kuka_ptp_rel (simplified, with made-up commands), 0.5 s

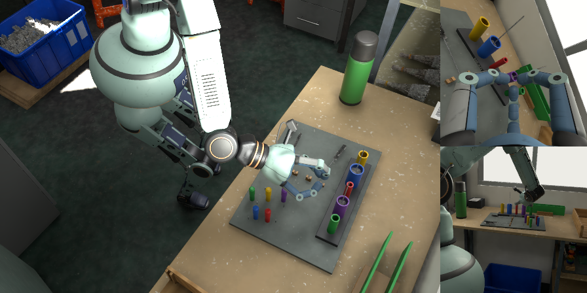R joints 50 45 96 112 58 -78, 535 -390 126, 92 8 -38, 23 -90 37, 15, tips 0 -16 133, 13 8 133, -14 8 132. Torso joints 204. Base. Camera 498 -890 905, -23 55 -80, 96 28 -8

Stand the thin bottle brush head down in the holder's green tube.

PTP_REL {A1 -2.54, A2 -2.78, A3 -6.04, A4 -28.26, A5 -7.91, A6 -13.71}
